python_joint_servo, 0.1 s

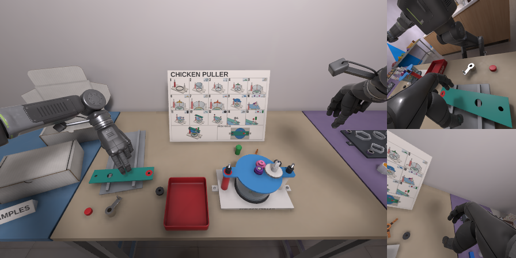R joints 100 68 -79 107 -115 87 -121, 498 -370 256, 5 -1 -100, 93 -37 5, 40, tips 15 20 124, 24 74 126, 6 74 125, -10 40 66, -21 39 59. L joints 97 53 -110 79 134 -89 -112, 418 296 74, -2 -3 -100, 66 75 -4, 68, tips 15 -5 124, 24 -88 125, 6 -88 125, -10 -40 66, -21 -40 59. Torso joints 327. Base. Camera 86 7 547, 75 6 -66, 8 -100 0
right.servo_j([1.742, 1.182, -1.374, 1.875, -2.015, 1.519, -2.118])
right.gripper.move(0.040)
right.move_thumb(0.015, 0.020, 0.124)
right.move_index(0.024, 0.074, 0.126)
right.move_middle(0.006, 0.074, 0.125)
right.move_ring(-0.010, 0.040, 0.066)
right.move_little(-0.021, 0.039, 0.059)
left.servo_j([1.684, 0.927, -1.920, 1.379, 2.331, -1.548, -1.958])
left.gripper.move(0.068)
left.move_thumb(0.015, -0.005, 0.124)
left.move_index(0.024, -0.088, 0.125)
left.move_middle(0.006, -0.088, 0.125)
left.move_ring(-0.010, -0.040, 0.066)
left.move_little(-0.021, -0.040, 0.059)
torso.move(0.327)
base.move(0.000, 0.000, 0.000)

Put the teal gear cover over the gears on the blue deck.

right.servo_j([1.786, 1.117, -1.373, 1.752, -2.050, 1.606, -2.088])
right.move_middle(0.006, 0.075, 0.125)
left.servo_j([1.682, 0.843, -1.929, 1.370, 2.254, -1.675, -2.166])
left.move_index(0.024, -0.089, 0.125)
left.move_middle(0.007, -0.089, 0.125)
